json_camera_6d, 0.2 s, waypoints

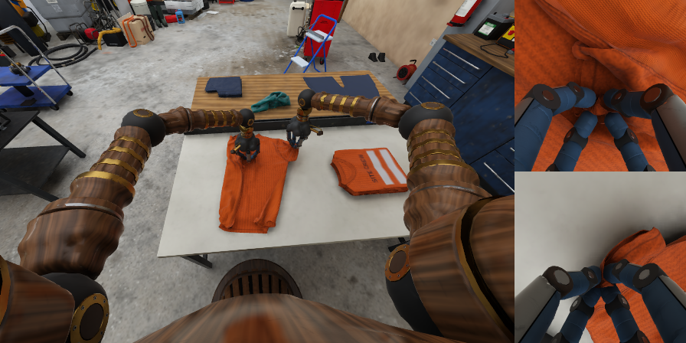R 220 -159 989, 0 57 82, -99 10 -7, 0, tips 0 -9 180, 14 2 180, -1 11 182, -12 4 180. L -53 -86 1018, 0 57 82, -99 9 -7, 19, tips 0 19 179, 20 0 179, 0 -19 179, -21 0 179. Base. Head -5 55. Camera 815, 0 -57 -82
{"right": {"position": [0.220, -0.159, 0.989], "rotation": [0.117, 0.815, -0.567, -0.993, 0.095, -0.067], "gripper": 0.000, "thumb": [0.000, -0.009, 0.180], "index": [0.014, 0.002, 0.180], "middle": [-0.001, 0.011, 0.182], "ring": [-0.012, 0.004, 0.180]}, "left": {"position": [-0.053, -0.086, 1.018], "rotation": [0.116, 0.818, -0.564, -0.993, 0.094, -0.067], "gripper": 0.019, "thumb": [0.000, 0.019, 0.179], "index": [0.020, 0.000, 0.179], "middle": [0.000, -0.019, 0.179], "ring": [-0.021, 0.000, 0.179]}, "base": [0.000, 0.000, 0.000], "head": [-0.087, 0.958]}

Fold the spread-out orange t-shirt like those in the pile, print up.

{"right": {"position": [0.221, -0.158, 0.988], "rotation": [0.132, 0.817, -0.562, -0.991, 0.108, -0.075], "gripper": 0.000, "thumb": [0.000, 0.024, 0.156], "index": [-0.031, 0.000, 0.143], "middle": [0.000, -0.036, 0.140], "ring": [0.032, 0.000, 0.142]}, "left": {"position": [-0.053, -0.086, 1.019], "rotation": [0.116, 0.818, -0.564, -0.993, 0.094, -0.068], "gripper": 0.000, "thumb": [0.000, 0.010, 0.178], "index": [0.012, 0.000, 0.178], "middle": [0.000, -0.009, 0.179], "ring": [-0.012, 0.000, 0.179]}, "base": [0.000, 0.000, 0.000], "head": [-0.089, 0.959]}
